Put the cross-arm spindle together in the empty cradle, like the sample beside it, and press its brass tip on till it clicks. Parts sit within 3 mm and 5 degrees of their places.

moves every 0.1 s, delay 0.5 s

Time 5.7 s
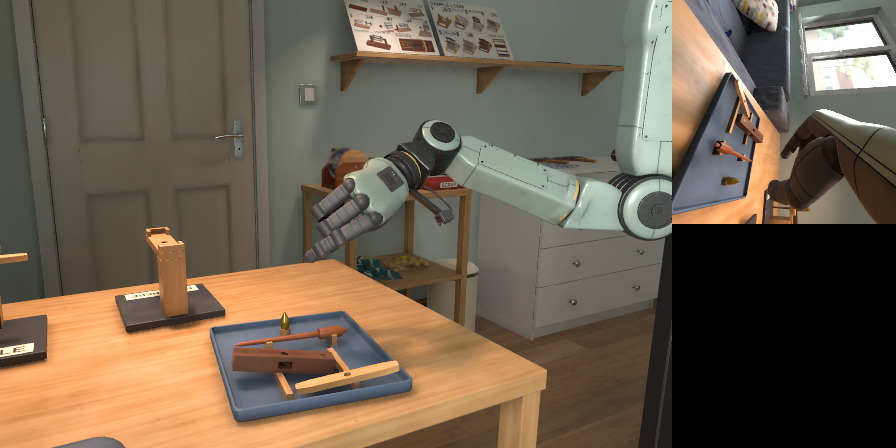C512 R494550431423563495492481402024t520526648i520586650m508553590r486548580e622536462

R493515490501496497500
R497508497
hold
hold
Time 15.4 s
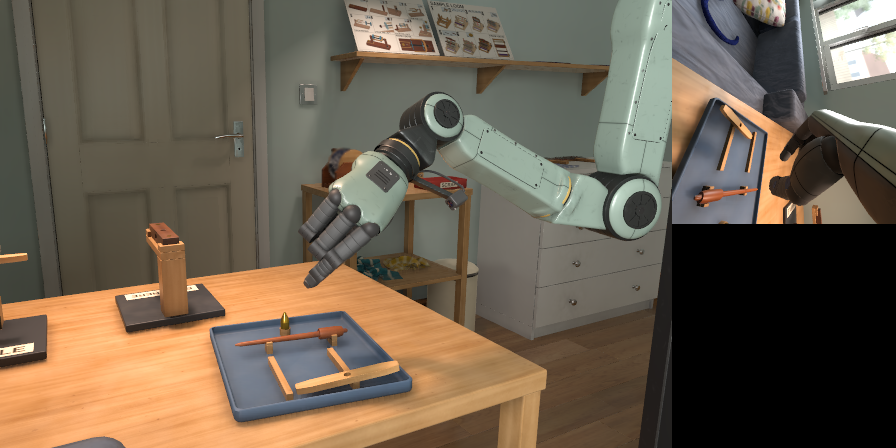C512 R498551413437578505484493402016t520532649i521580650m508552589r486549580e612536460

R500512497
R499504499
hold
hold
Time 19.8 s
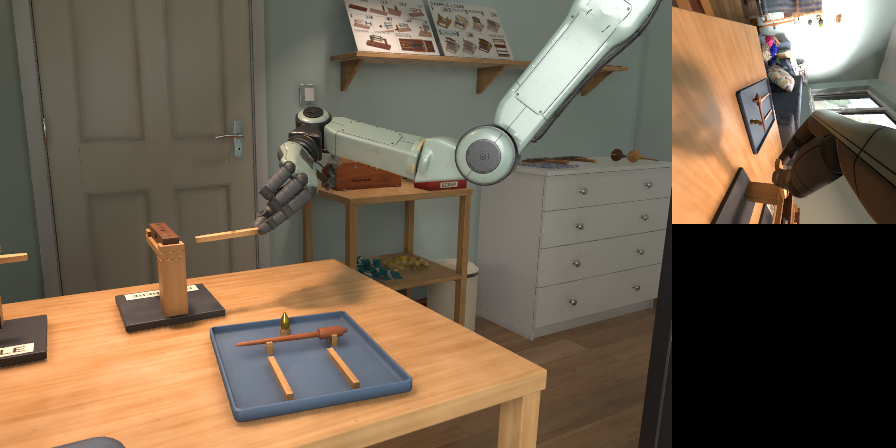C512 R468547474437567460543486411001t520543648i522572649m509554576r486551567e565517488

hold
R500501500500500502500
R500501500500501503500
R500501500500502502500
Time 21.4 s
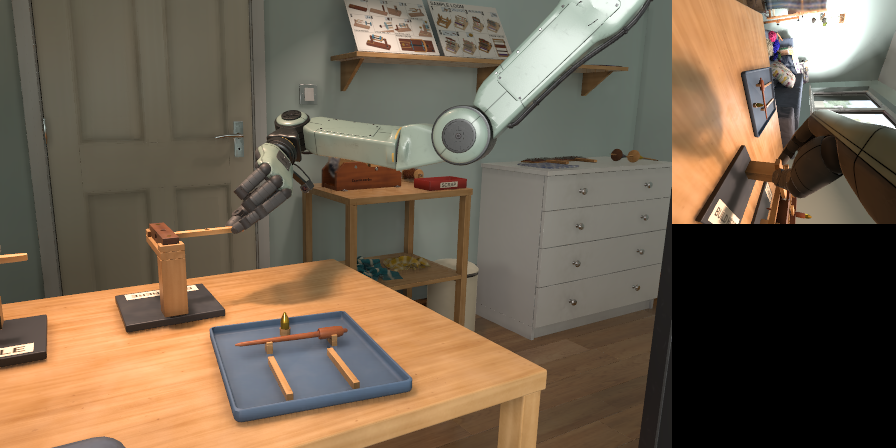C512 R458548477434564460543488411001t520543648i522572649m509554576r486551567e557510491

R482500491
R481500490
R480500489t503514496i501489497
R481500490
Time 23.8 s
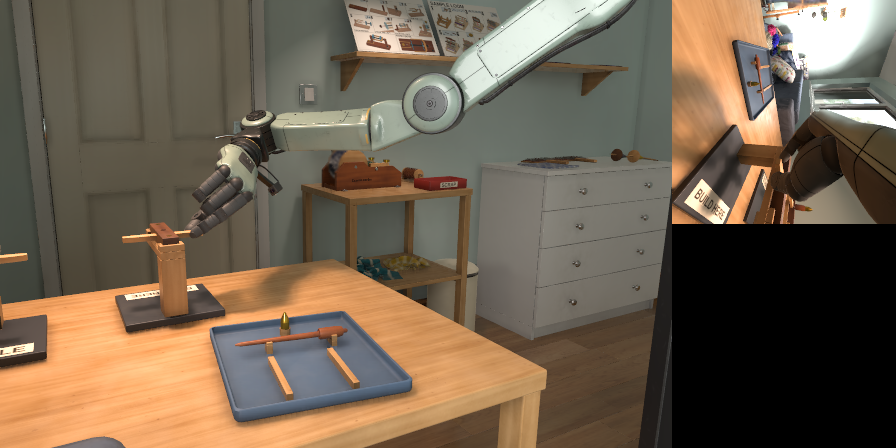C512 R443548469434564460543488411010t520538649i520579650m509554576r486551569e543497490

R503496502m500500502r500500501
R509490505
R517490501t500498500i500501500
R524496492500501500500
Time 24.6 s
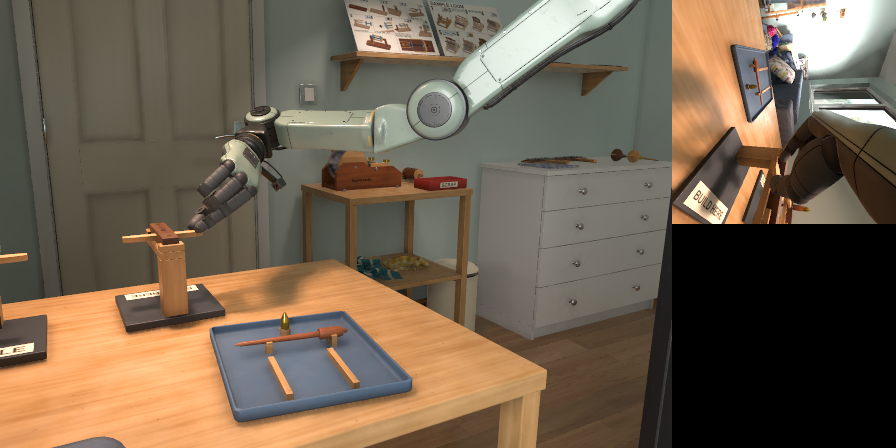C512 R445545470434564460543488411013t520534649i520579650m508552589r486549580e545500490

R538514467501502499500
R540514466501501498500
R540514466501501498500
R540515465501502499500
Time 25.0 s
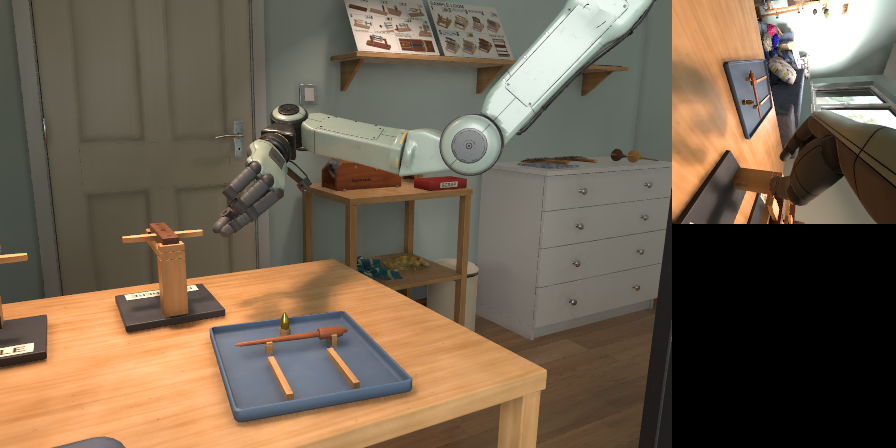C512 R458547462434566463540490409016t519532649i520580650m508552590r486549580e559514483

R540515466501502499500
R539515467501502499500
R536516468501502498500
R524517476
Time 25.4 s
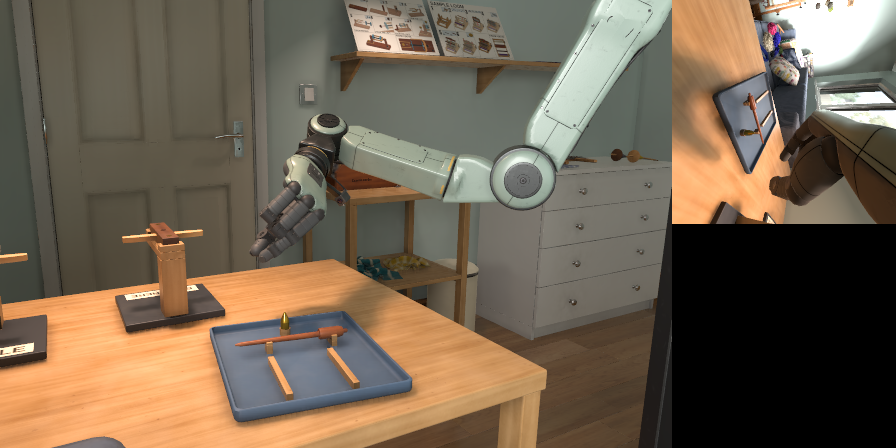C512 R475553448434568467537491408016t519532649i520580650m508552590r486549580e577527474

R508518487
R499513495
R498505499500500500500
hold
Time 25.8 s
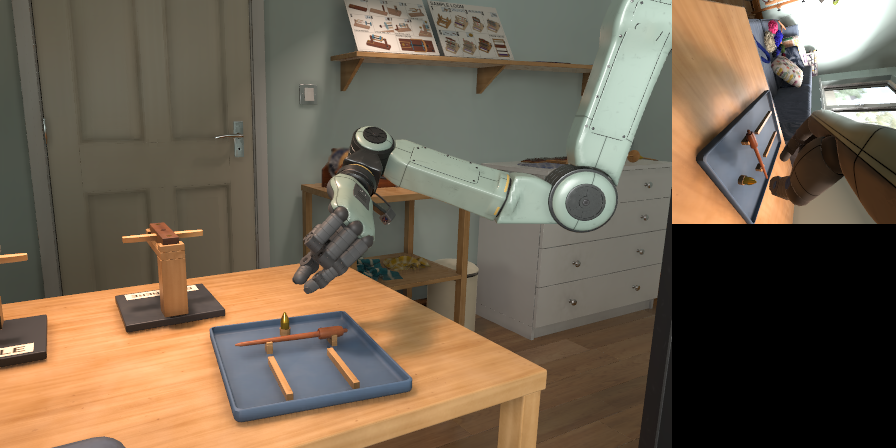C512 R493559433434570471533493406016t519532649i520580650m508552590r486549580e597534465

hold
R500506500
R499512500
R500515500
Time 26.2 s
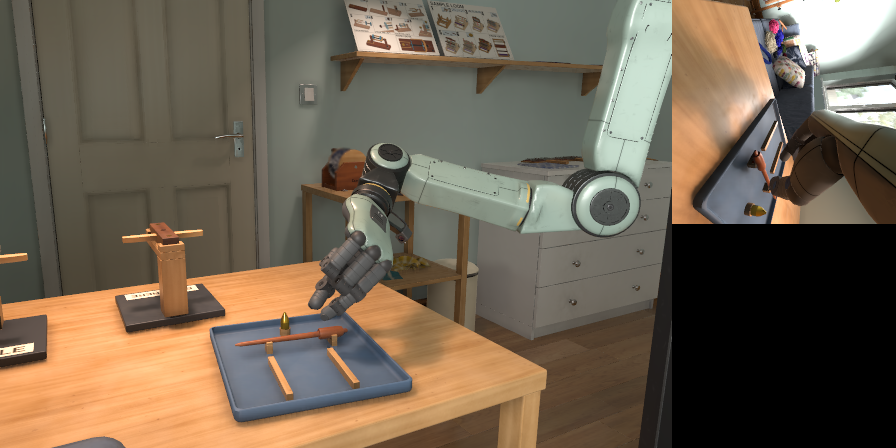C512 R497566428435571472533493406016t519532649i520580650m508552590r486549580e605535463

R500515500t500502500i500497500
R501513500t500506500i500494500
R501509500
R500505500t500505500i501494500
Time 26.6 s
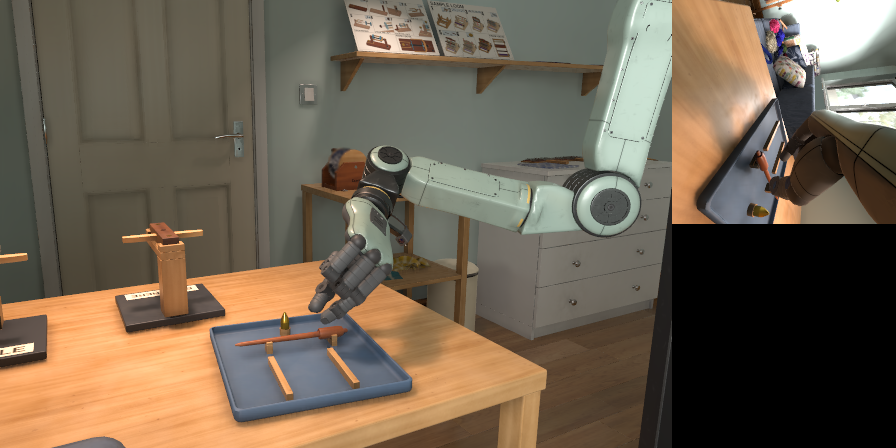C512 R497567427435571472533493406016t519532649i520580650m508552590r486549580e605535463

Rt500504500i501494500
Rt500504500i501494500
Rt500504500i500499500
Rt500501499i500497499
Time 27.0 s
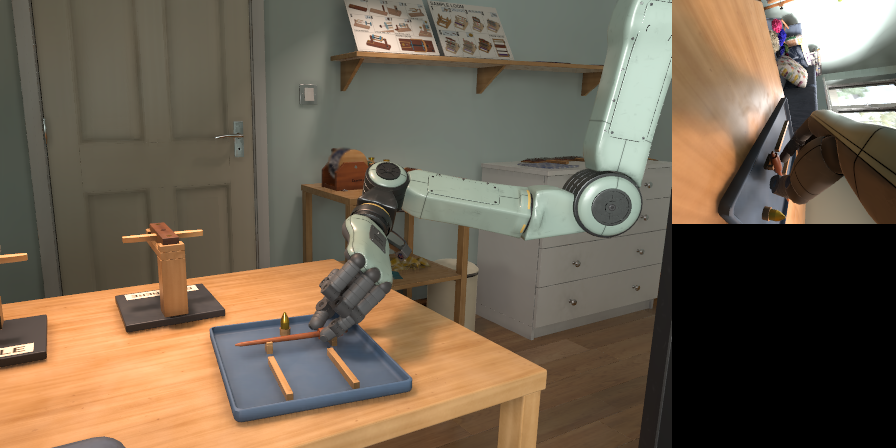C512 R497574427435571472533493406011t519535649i521577650m508552590r486549580e606536463

Rt500507498i501492497m500500498r500500499
Rt501512496i502485495m500500496r500500496
Rt502515495i503483494
R500498500m500500496r500500496
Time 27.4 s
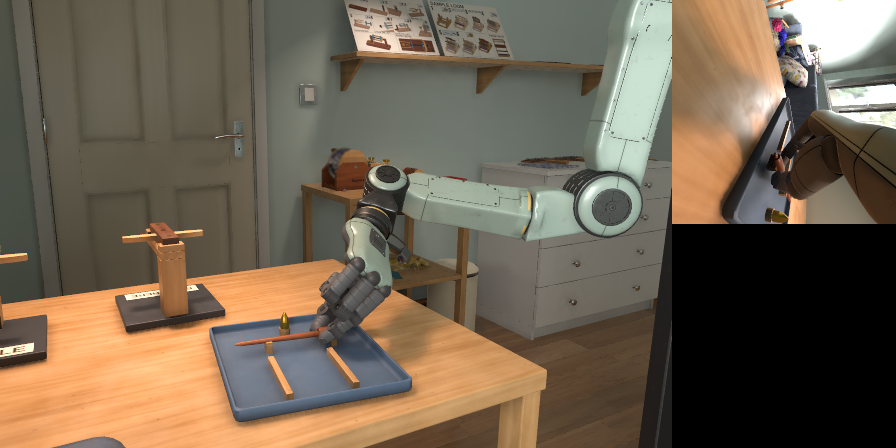C512 R497574427435571472533493406004t520539649i521572651m508552590r486549580e606536463

R500491500m500500496r500500497
R499482501499501499500t501515496i502485495m500500496r500500497
R494474503495503498500m500500496r500500497
R489468506491505496500m500500496r500501497
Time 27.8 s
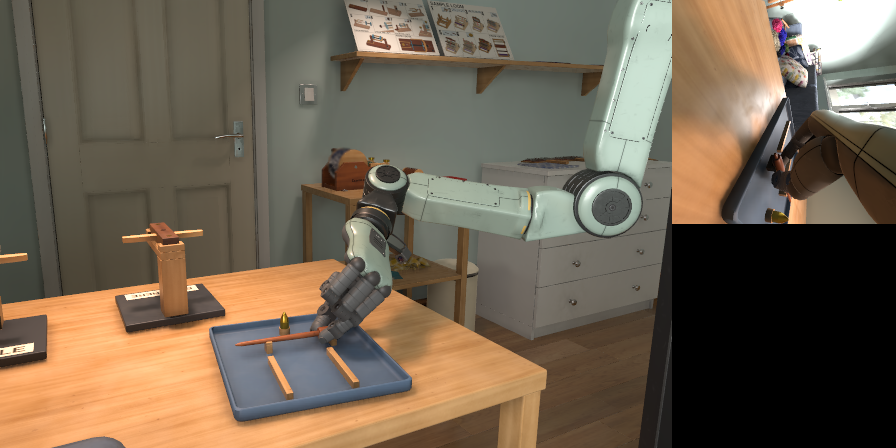C512 R497574427435571472533493406002t520540648i521570650m508552587r486549577e606536463

R482462511486508493500
R477459514482511490500m500500497r500501497
R473459515480512487500m500500497r500501497
R472459516479513486500
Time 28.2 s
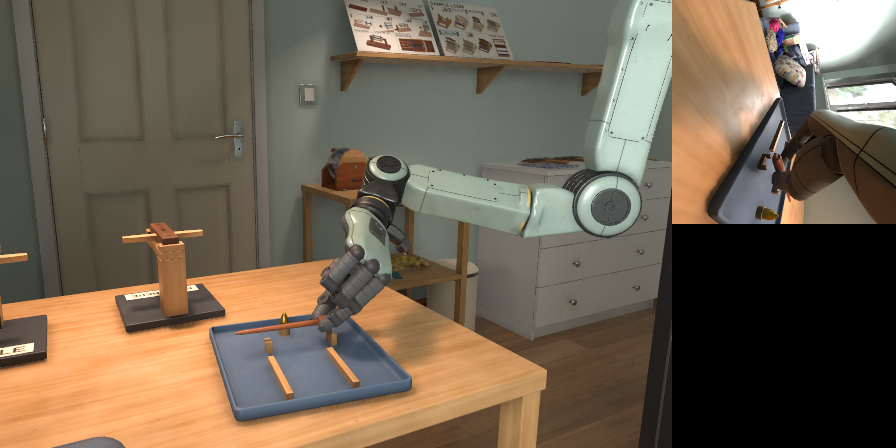C512 R496569428435571472531491405002t520540648i521569650m508553582r487549573e605536463

R471459517479514485500t502515495m500501498r500501498
R471461517479514484500
R470463517480515482500
R469465517481515481500
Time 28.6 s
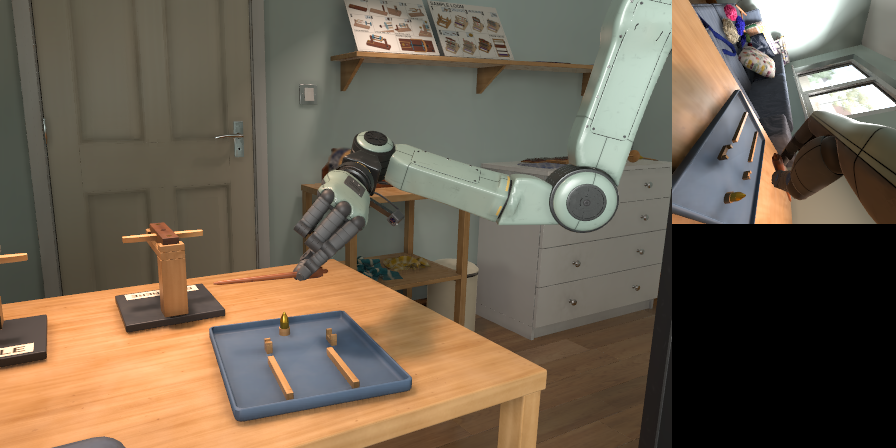C512 R490554432439571465519470406002t519540649i521570650m508553579r486550571e598534466

R469468517481515480500
R469471517482515479500
R469474517484516479500
R469477517486516478500
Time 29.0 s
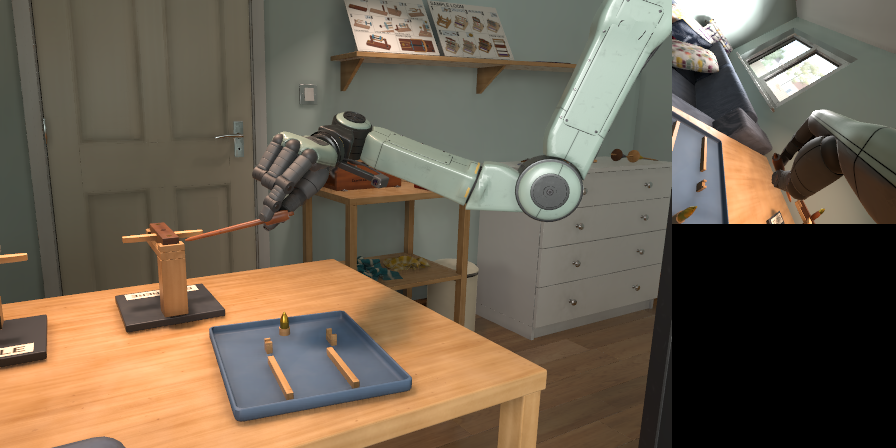C512 R476534439449572453485438423002t519541648i521570650m508554576r486551567e587531470

R469479517487516476500
R469482517488516476500
R469486517489515475500
R469489517490515474500
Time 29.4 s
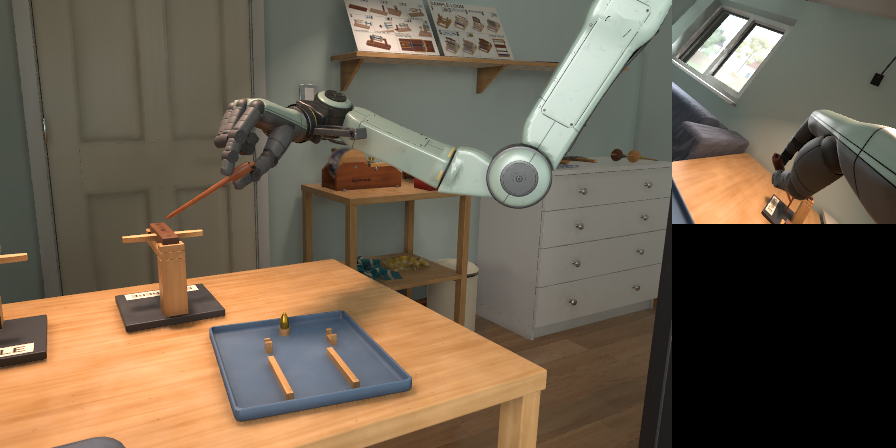C512 R462520447461572442449431449002t519541648i521570650m508554576r486551567e576526475

R468491517492516474500
R469494516494516474500
R472501515496514475500
R476508513497512478500
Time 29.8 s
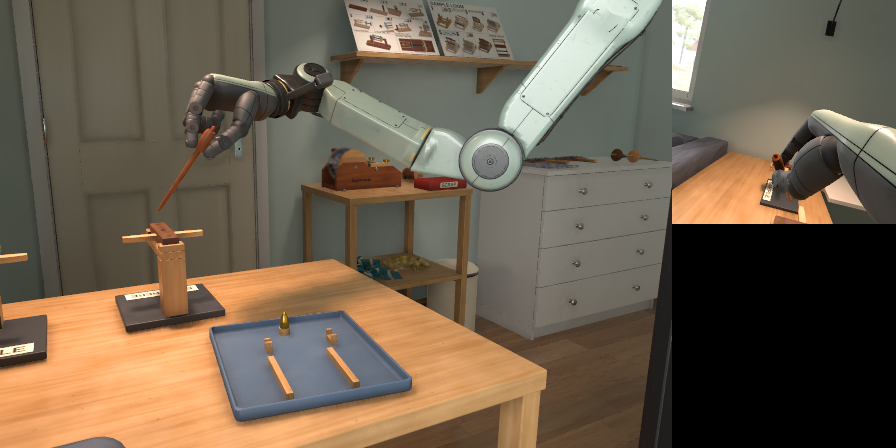C512 R449511454473571435418448477002t519541648i521570650m508554576r486551567e566520478

R485514507499508487500
R494516502
R500511500501501499500
hold
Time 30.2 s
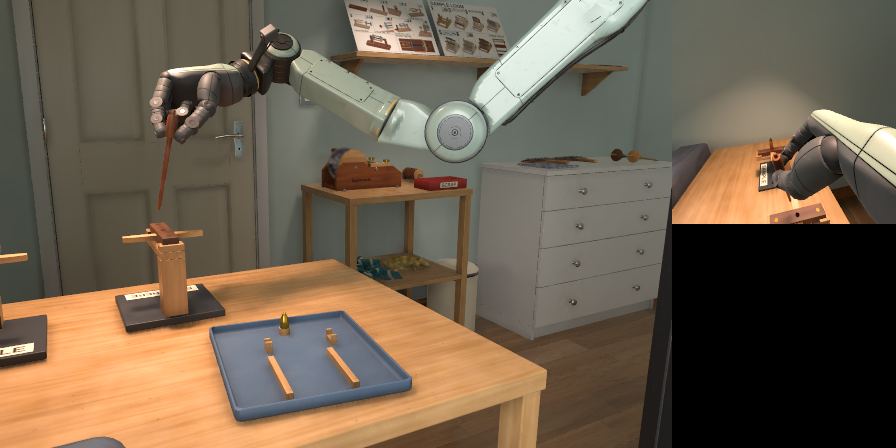C512 R436508461487570430401484503002t519541648i521570650m508554576r486551567e552508482

hold
R500501500
hold
R500501500
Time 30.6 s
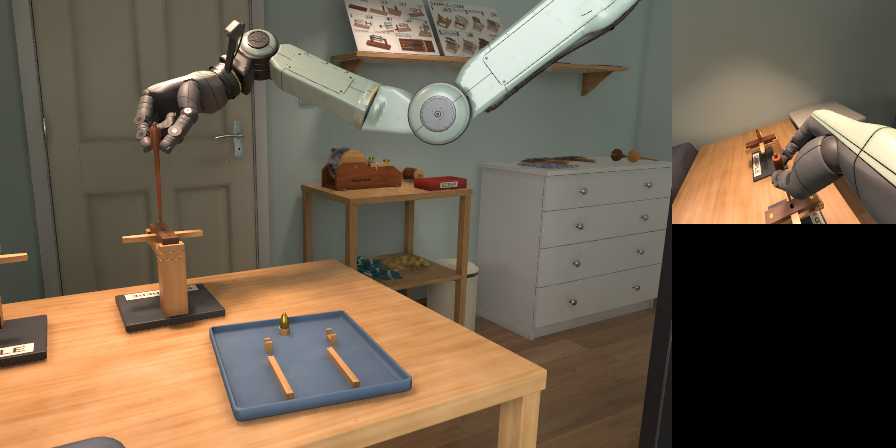C512 R430513464492570429401501512002t519541648i521570650m508554576r486551567e545501483

R501502500
R501502500
R500502501
R500505501
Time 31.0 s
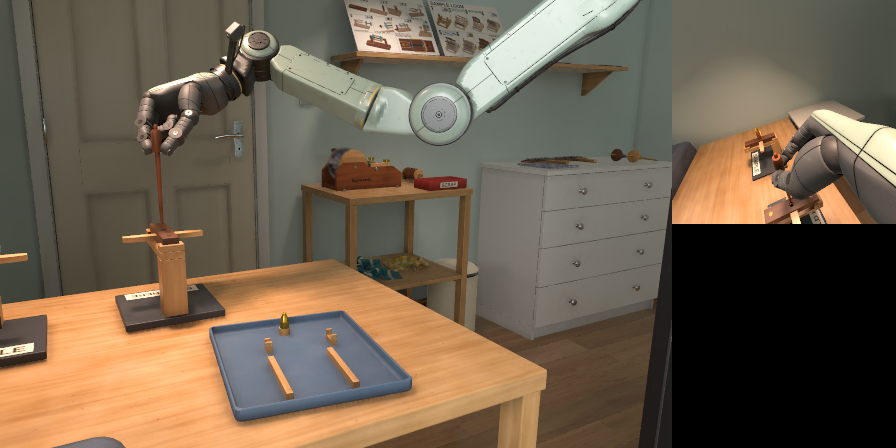C512 R431514464492571430401501512002t519541648i521570650m508554576r486551567e545501482

R500509500
R500511500
R500511500
R500516500
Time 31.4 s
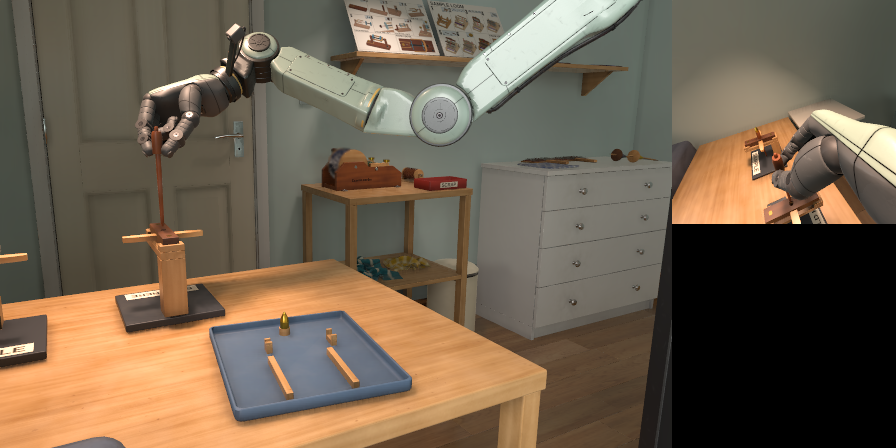C512 R431514464492571430401501512002t519541648i521570650m508554576r486551567e545502482

R500521500
R500526500
R500529500
R500530500
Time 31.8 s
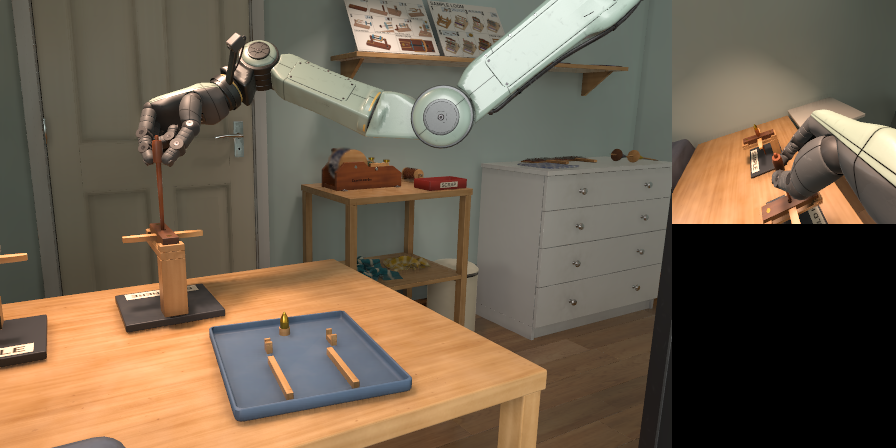C512 R431518464492571430401501512002t519541648i521570650m508554576r486551567e546502482

R500529500
R500525500
R500520500
R500515500
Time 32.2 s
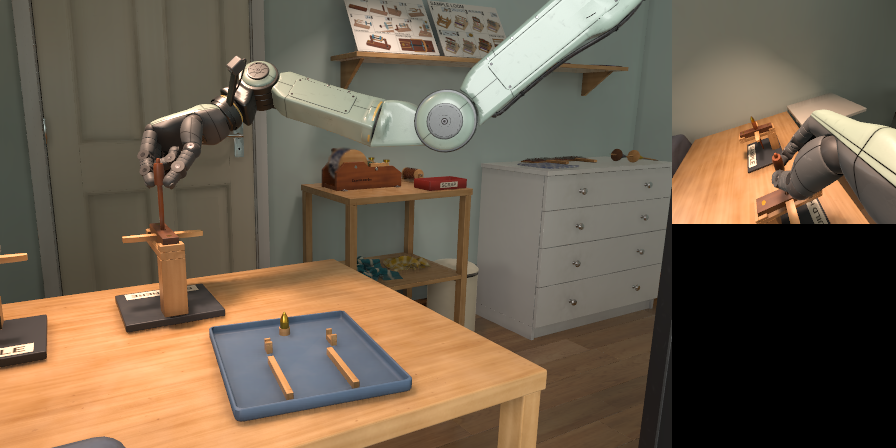C512 R431528464492571430401501512002t519541648i521570650m508554576r486551567e547504482

R500512500
R500507500
hold
hold
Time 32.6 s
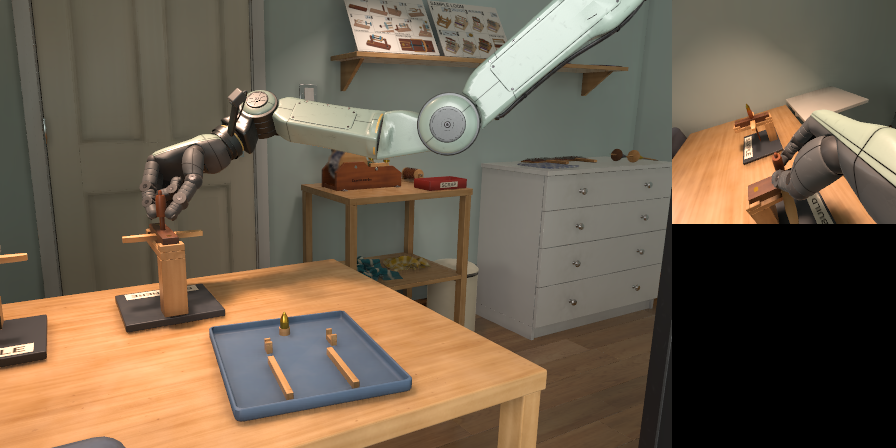C512 R431540464492570429401501512002t520540648i521570650m508554576r486551567e548505482

R499502500
R499500500t501511497i502489497
Rt500504499i500497499
Rt500499500i500501500
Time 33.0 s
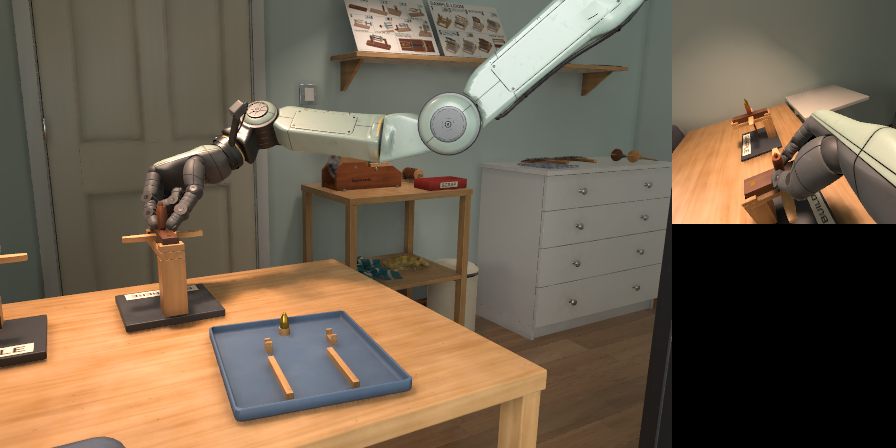C512 R431544464492570430401501512002t520540648i521569650m508554576r486551567e548505482

hold
Ri500501500
Rt500499500i500501500
Rt500497500i500503500
Rt500493500i499508500m500499503r500499503
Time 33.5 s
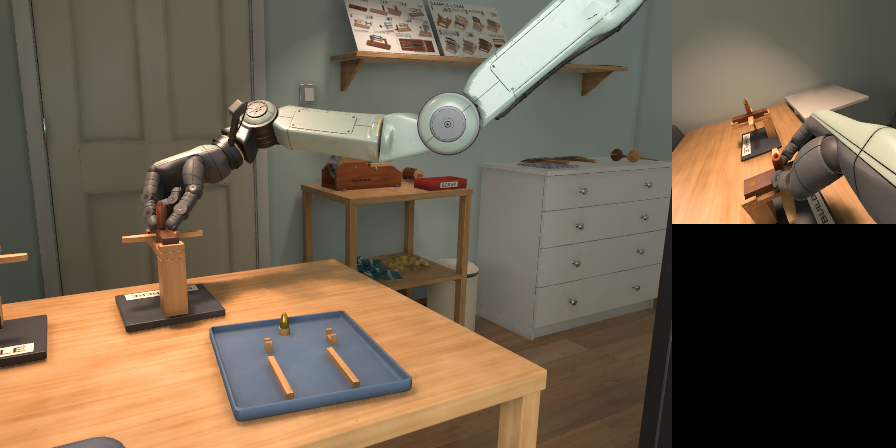C512 R431544464492571430401501512003t520540649i522570650m508554576r486551567e548505482

Rt499493500m500500505r500498507
Rt499495500m500497507r500497508
Rt499500500m500499508r500498508
Rt500502500m500501505r500499506
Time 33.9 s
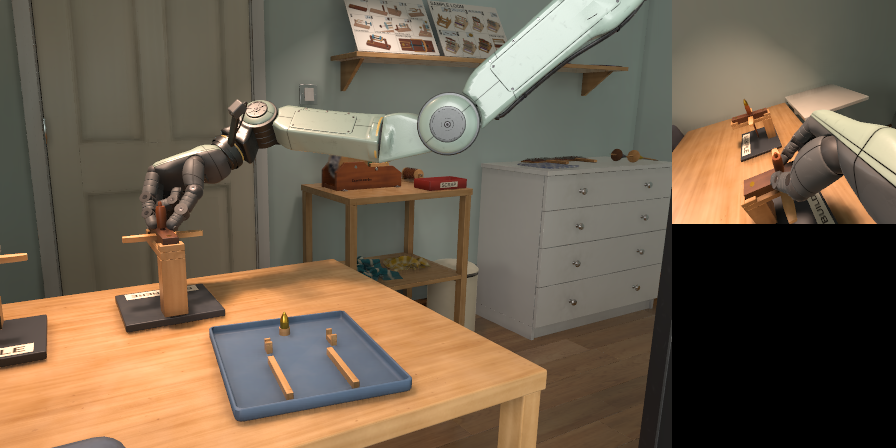C512 R431544464492571430401501512005t520538649i521571650m508554576r486551567e548505482

Ri500499500m500501505
hold
R500499502t500501500m500500503
R501494508m500500502
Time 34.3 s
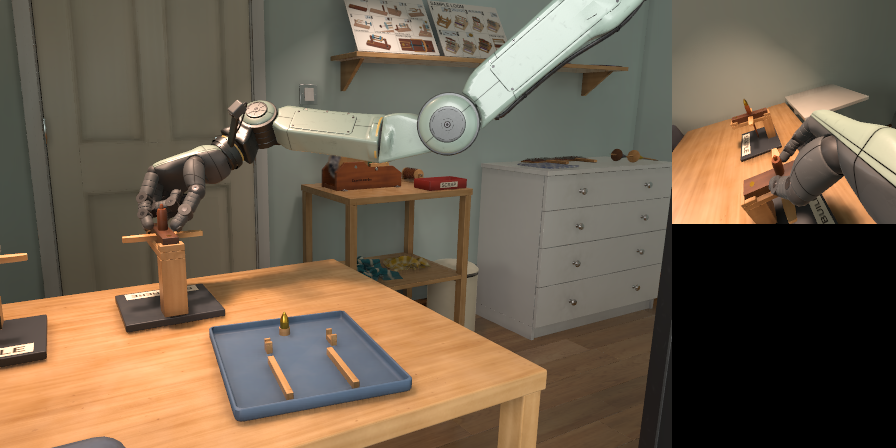C512 R430544464492571430401501512016t520531649i521579650m508553581r487549573e548505482

R503488514500500502500
R509480512502499508500
R516476506504498514500i500501500
R521476496505498518500
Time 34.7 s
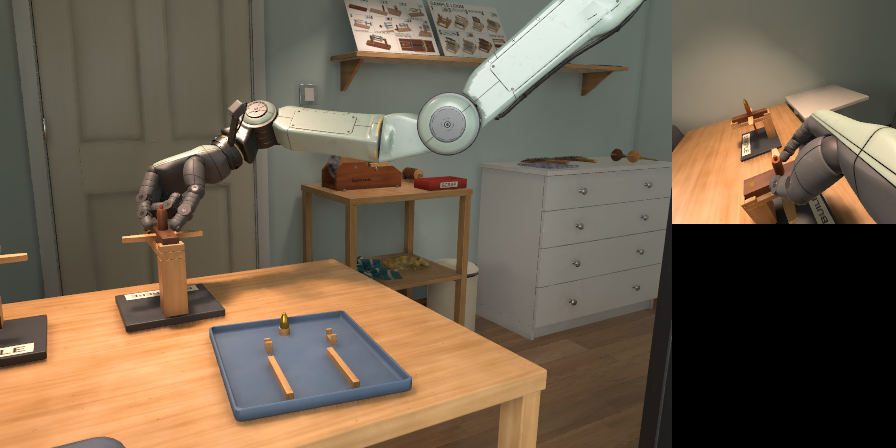C512 R430544464492571430401501512014t520533649i521579650m508552587r487548579e548505482

R523479487507497520500
R524481482509497522500
R527483480513496525500
R532486478517496527500
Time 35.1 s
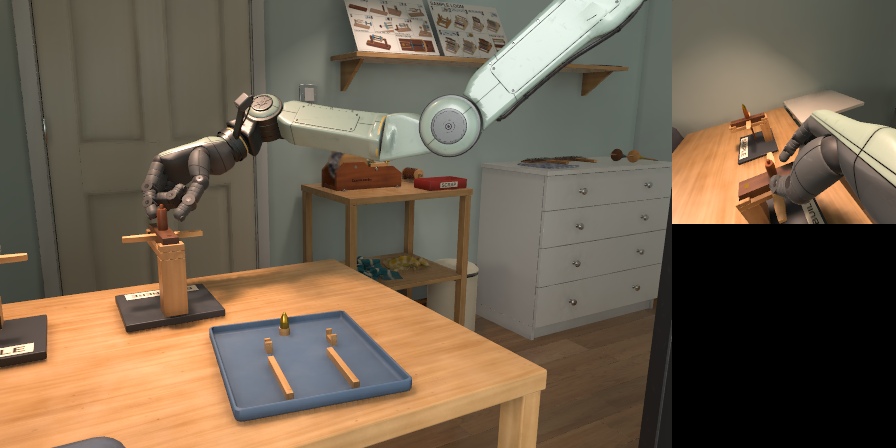C512 R432539469489571431401495512013t520533649i521579650m508552589r487548579e551507483

R533492476521496525500
R532498475524495523500
R531505475526495520500
R531512475528495516500
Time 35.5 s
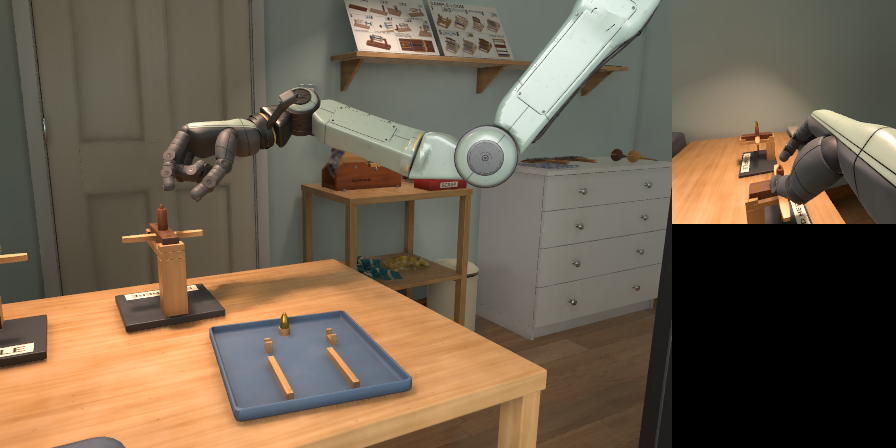C512 R441529466469573439406465506013t520533649i521579650m508552589r487548579e566520478

R531519476530495512500
R530524476532495509500
R529531475533496505500
R528536476532496502500
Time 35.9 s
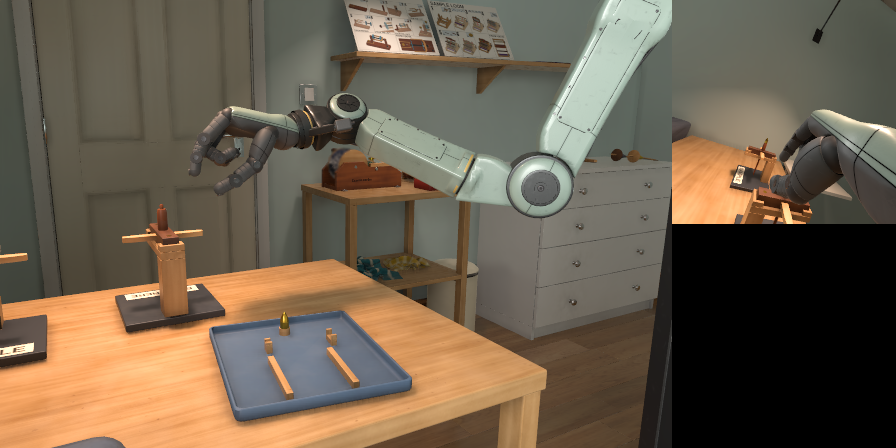C512 R454525457444573460426435484013t520533649i521580650m508552589r487548579e585530470

R527540477530496498500
R525543479528497495500
R521543482525497493500
R517543485522497492500
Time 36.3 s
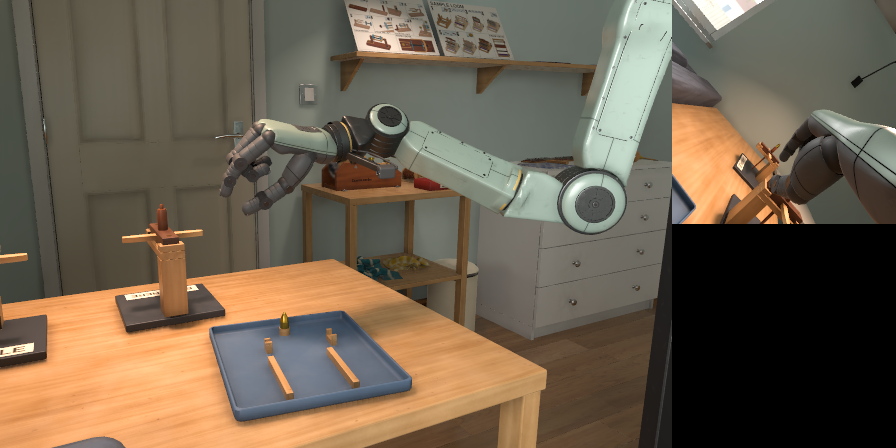C512 R467532447432572489442437448013t520533649i521580650m508552589r487548579e602535464

R508535492513498494500
R500523499505500498500
R498511502501500499500
hold
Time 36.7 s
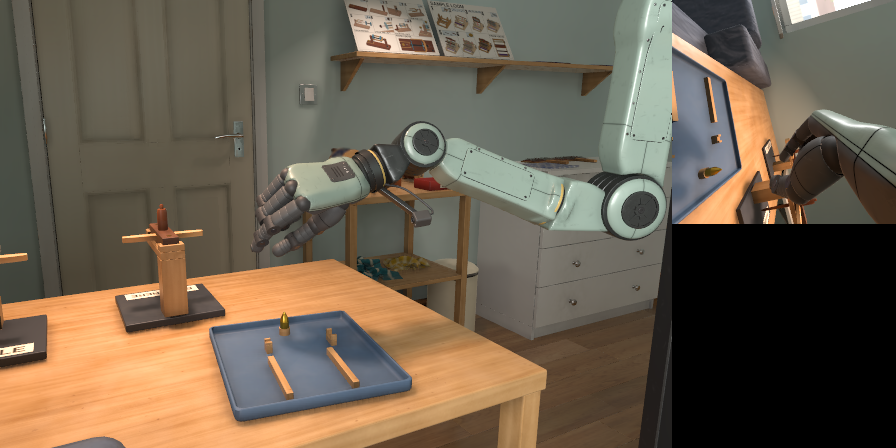C512 R479550439432571520445469422013t520533649i521580650m508552589r487548579e614536461

R500500500
hold
R499501500
R499506500
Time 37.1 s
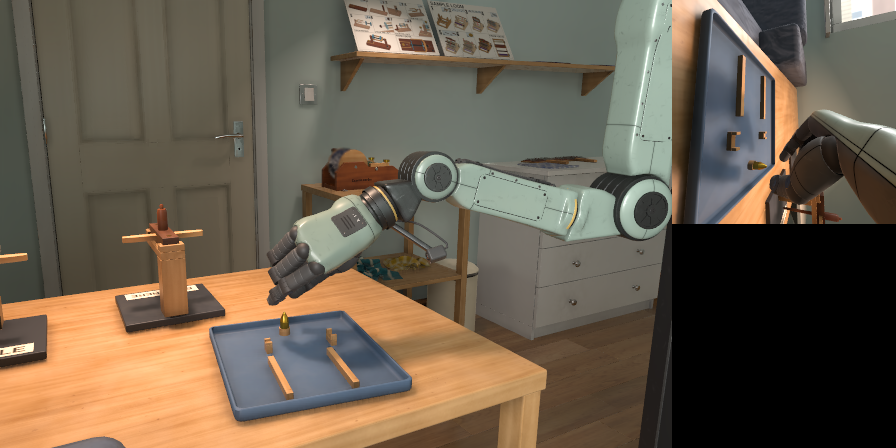C512 R483565435437570534445492417013t520533649i521580650m508552589r487548579e616536461

R500511499
R501515499
R500515500t500502500i500497500
R500513500t499505500i500494500
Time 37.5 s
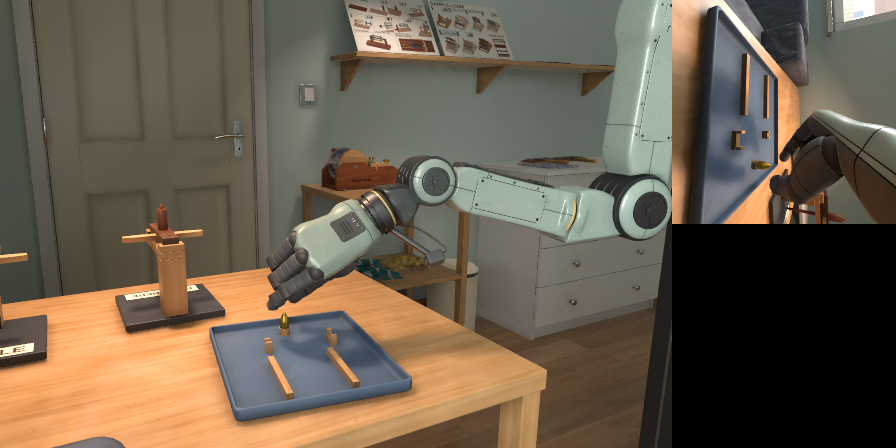C512 R483566435437570534445492417013t520533649i521580650m508552589r487548579e615536461

R500510500i500493500
Rt500505500i501493500
Rt500504500i501493500
Rt500504500i501493500
